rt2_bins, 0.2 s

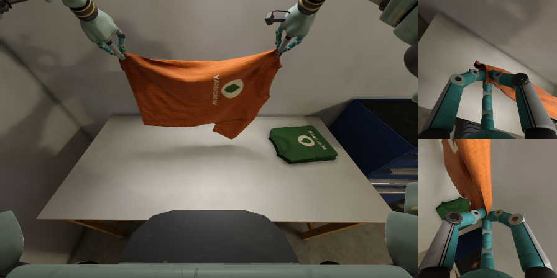R 716 -268 1371, 53 0 -85, 73 -50 46, 1, tips 0 -12 145, 3 4 142, -7 3 144. L 712 338 1358, 53 0 -85, 74 -49 46, 2, tips 0 10 144, 7 -5 143, -8 -5 143. Base. Head 0 48. Camera 107 0 1545, 67 0 -75, 0 -100 0

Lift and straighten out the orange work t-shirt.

0 129 128 128 128 128 128 236 128 128 128 128 128 128 128 128 128 130 130 133 128 128 128 236 128 128 128 128 128 128 128 128 128 128 128 128 128 128
